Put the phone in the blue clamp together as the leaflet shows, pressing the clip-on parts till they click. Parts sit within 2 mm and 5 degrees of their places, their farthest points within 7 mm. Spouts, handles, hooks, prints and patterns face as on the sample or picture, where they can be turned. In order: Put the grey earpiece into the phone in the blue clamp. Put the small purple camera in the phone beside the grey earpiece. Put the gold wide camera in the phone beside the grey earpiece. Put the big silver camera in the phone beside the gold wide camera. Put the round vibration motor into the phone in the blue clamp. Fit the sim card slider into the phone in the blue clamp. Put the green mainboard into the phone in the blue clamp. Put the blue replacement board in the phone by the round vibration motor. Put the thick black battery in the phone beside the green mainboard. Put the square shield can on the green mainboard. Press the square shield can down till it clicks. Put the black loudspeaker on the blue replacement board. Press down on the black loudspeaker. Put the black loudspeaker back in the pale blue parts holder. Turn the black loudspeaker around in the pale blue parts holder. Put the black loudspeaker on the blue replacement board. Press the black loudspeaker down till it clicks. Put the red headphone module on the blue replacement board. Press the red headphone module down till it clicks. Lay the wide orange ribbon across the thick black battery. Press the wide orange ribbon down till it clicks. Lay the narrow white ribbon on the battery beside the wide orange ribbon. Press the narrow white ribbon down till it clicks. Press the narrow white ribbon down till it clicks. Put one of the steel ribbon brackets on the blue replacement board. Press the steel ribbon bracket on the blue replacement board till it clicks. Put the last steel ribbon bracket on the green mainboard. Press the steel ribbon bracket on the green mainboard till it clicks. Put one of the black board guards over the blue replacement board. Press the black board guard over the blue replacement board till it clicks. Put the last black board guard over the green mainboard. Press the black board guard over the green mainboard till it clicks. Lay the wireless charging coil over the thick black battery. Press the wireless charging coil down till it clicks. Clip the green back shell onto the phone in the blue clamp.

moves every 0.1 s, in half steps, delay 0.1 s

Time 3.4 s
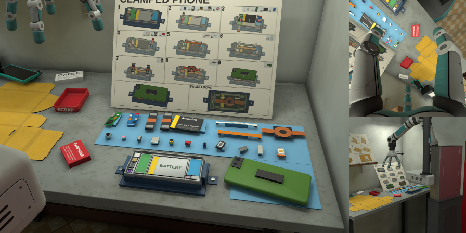C535 R441548406500600500409500542158t500410647i585472647m553573647r447573647l415472647e430435317

R502548496e501542503
R502544496e501542503
R501538498e500542500
R499532497e500540496
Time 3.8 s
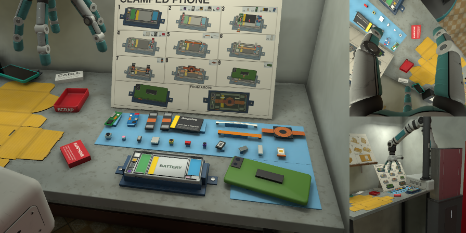C535 R441558406500600500409500542158t500410647i585472647m553573647r447573647l415472647e430444318

R500520496e499532493
R502504496
hold
R501498498
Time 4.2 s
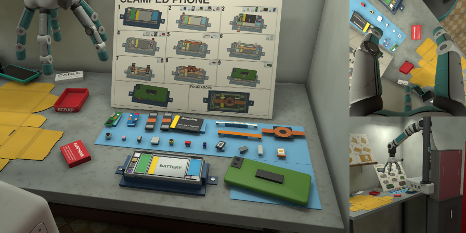C535 R441561406500600500409500542158t500410647i585472647m553573647r447573647l415472647e430451316

hold
hold
B497497500
B487490500
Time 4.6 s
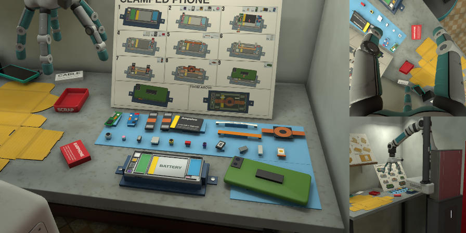C535 R441562406500600500409500542158t500410647i585472647m553573647r447573647l415472647e430450317

B475480500
B467473499
B466471499
B471476500
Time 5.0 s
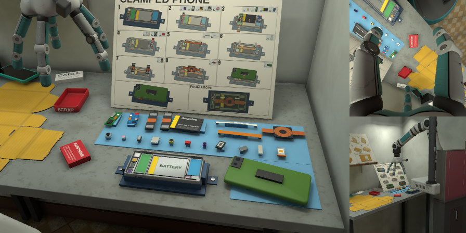C535 R445561391500600500409500542158t500410647i585472647m553573647r447573647l415472647e433450305

B483486500
hold
hold
hold
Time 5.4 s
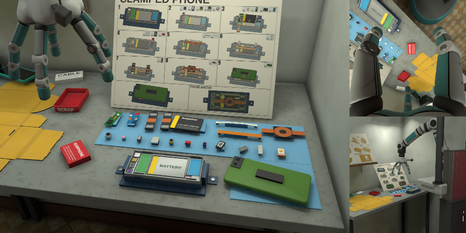C535 R447561383500600500409500542158t500410647i585472647m553573647r447573647l415472647e436450295

hold
hold
hold
hold
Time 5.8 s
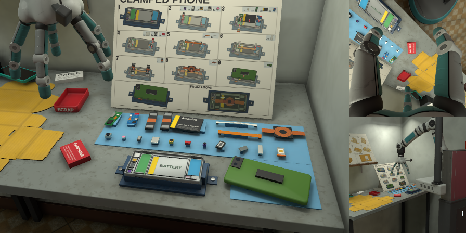C535 R447562384500600500409500542158t500410647i585472647m553573647r447573647l415472647e436450296

hold
hold
Ri505499498l495499498
Ri513496493l487496493
Ri519494489l481494489
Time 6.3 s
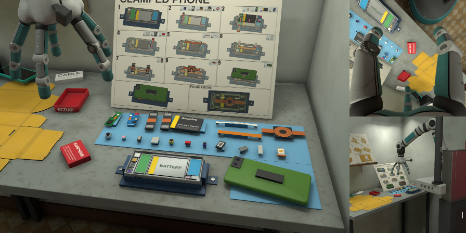C535 R447562384500600500409500542158t500410647i588472646m553573647r447573647l412472646e436450295

Ri518494489l482494489
Ri513496491l487496491
Ri510497492l490497492
hold
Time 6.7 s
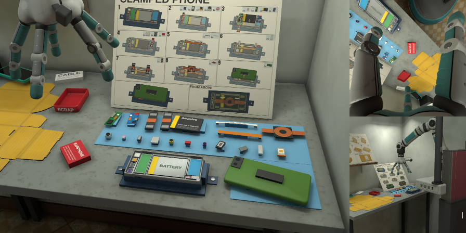C535 R447562384500600500409500542158t500410647i608465634m553573647r447573647l392465634e436450295

Ri504499496l496499496
R502500496t500502500i502499497m499499500r501499500l498499497
R510504494500502500500t500505500m497496500r503496500
R519512490500504500500t500508500m495493500r505493500
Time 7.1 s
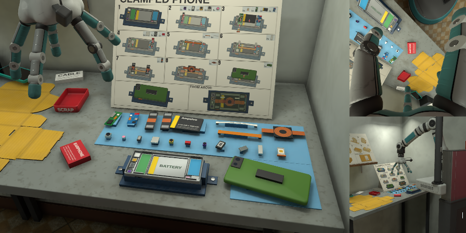C535 R447562384500600500409500542158t500411647i611464630m552572647r448572647l389464630e436450295

R533522486500506500500t500510500m494492500r506492500
R543532482500508500500t500510500m494492500r506492500
R552538480500510500500t500508500m494492500r506492500
R554540479502510501500t500506500m498497500r502497500
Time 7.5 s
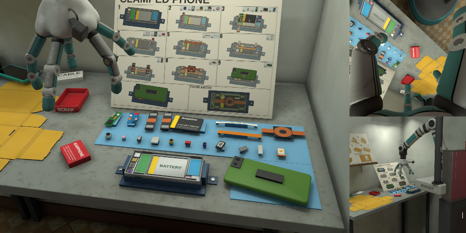C535 R456569381500600499412500548135t500425647i612464629m544561647r456561647l388464629e438451297

R549536481502510501500t500504500m498497500r502497500
R541530483501508498500t500498500i500500501m498497500r502497500l500500501
R530520486501506498500t500511501i499500502m491487500r509487500l501500502
R519512490t500499500i500500501m500499500r500499500l500500501
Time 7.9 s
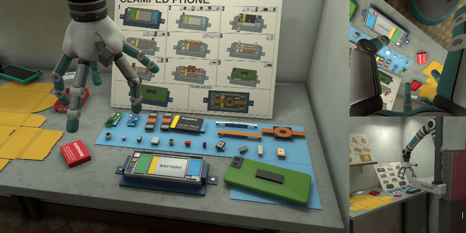C535 R464575378500600500415500552128t500427647i613463628m542558647r458558647l387463628e440452299

R510506494t500500499m501501500r499501500
Rt500496499m504505500r496505500
Ri501500499m502503499l499500499
hold
hold
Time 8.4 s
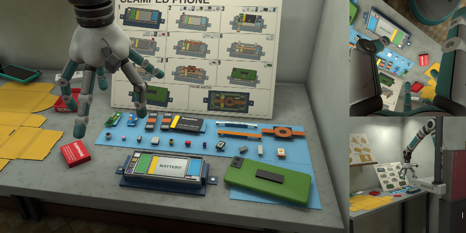C535 R466577377500600500415500553126t500429647i612464630m542557647r458557647l388464630e441452300

hold
R502498496i502499498l498499498
R503496495
hold
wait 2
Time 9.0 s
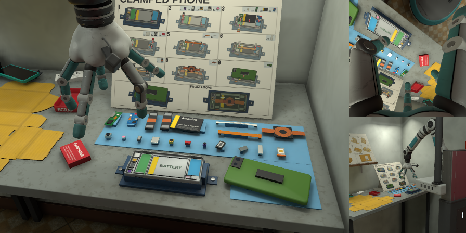C535 R466576377500600500415500553126t500429647i613463629m542558646r458557647l387463629e441452300

R502502501500506500500t500504500m497497500r501499499
R502506505500514500500t500507500m495494500r503496499
R505514512500522500500t500510500m494491501r505493500
R508518515500530500500t500509500m493491500r506492500
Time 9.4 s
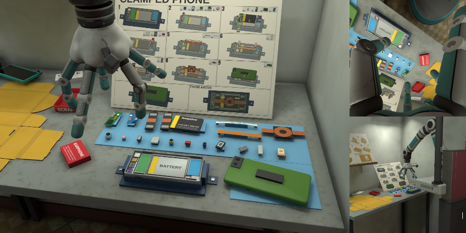C535 R466578378500600500419500559118t500434647i613463629m539554646r460554646l387463629e442453302

R508524520500538500500t500507500m493490500r507491500
R507526524500542500500t500505500m493491500r507491500
R509528525500544500500t500504500m493491500r507491500
R511528526502546501500t500505500m497496500r507491500
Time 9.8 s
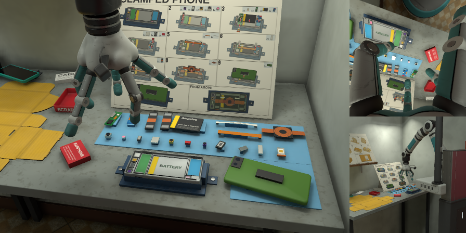C535 R468583384500600500439500580094t500443647i613463629m531543647r468544647l387463629e444456310

R510528524502544501500t500508500m497496500r503496500
R508524520500540500500t500510500m498497500r503496500
R507520517500534500500t500504499i499500501m497496499r502497499l501500501
R506516514501526498500t500514496i497501503m491487496r509487496l503501503
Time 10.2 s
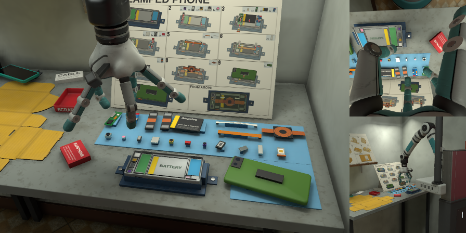C535 R469589388500600500464500593080t500450647i613463629m528539647r472538647l387463629e446459315

R505512512503518499500t500502500i499500500m500499500r501499500l501500500
R502508505502514501500t500501501
R502502501t500496502i502500498m504505502l498500498
Ri504499496r498503501l496499496
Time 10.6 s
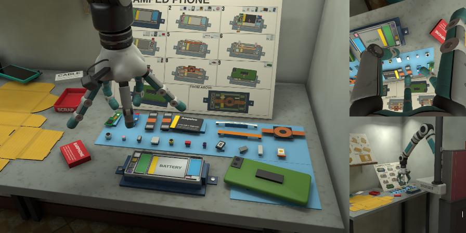C535 R470592391500600500481500598071t500456646i609464632m526535646r475535646l391464632e447461319

Ri504499496l496499496
hold
Ri504499496l496499496
Rl496499496
Ri504499496
hold
R501500498500502500500t500502499i503499497m499499499r501498498l497499497
R503506504500508500500t500505495m497496495r503495494
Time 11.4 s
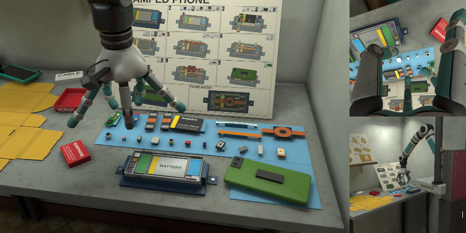C535 R470592392500600500481500598073t500455646i610464632m526536646r474536646l390464632e447461319

R504512509500516500500t500509491m495493491r505493491
R508524518500526500500t500510488m494492488r506492488
R511532526500534500500t500510491m494492491r506492492
R511534526500536500500t500507497i502499498m499499500r501499500l498499498
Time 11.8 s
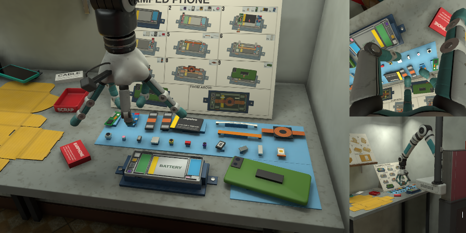C535 R471596395500600500495500600052t500466636i611464631m520527636r480527636l390464632e448464322

R508528523500532500500t500507498i500499500m496495499r504495499l500500499
R506520514502526501500t500496502i502499498m499499498r501499498l497499497
R504514509503518499500t500497499l497499497
R503506504t500499499m500499498r500499498
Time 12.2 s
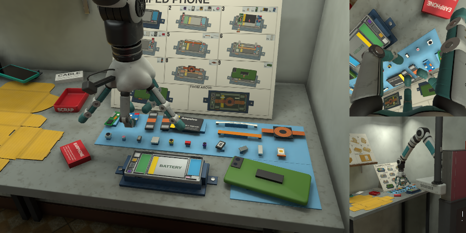C535 R473602400499600500518500598043t500470635i611464631m517524634r483523634l391465633e451469329

R502500501500502500500m499499499r501499499
Rt500507496i500501500m495493496r505493496l499500499
Rt500499499i502500498m499499500r501499500l497499497
Rt500501500
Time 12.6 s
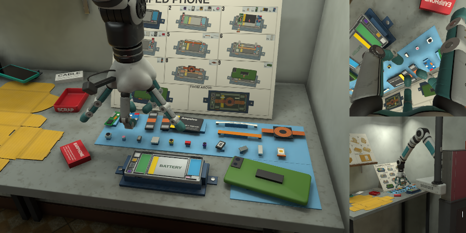C535 R473603400500600500520500598035t500473631i610465632m515520631r486520631l390465632e451470330

Rr498503502
Rt500501501
Rl497499497
R501502498t500502500m499499500r501499500l498499498
R502516496t500505500m497496500r503496500
